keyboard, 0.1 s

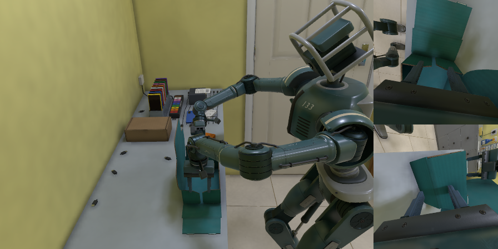R 8 779 1192, -3 62 -78, -3 -78 -62, 60. L -7 792 939, -2 100 2, -100 -3 7, 60. Base. Camera 874, -3 48 88, 100 7 0

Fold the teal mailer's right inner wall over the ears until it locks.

R> f1 s7 i3 x1
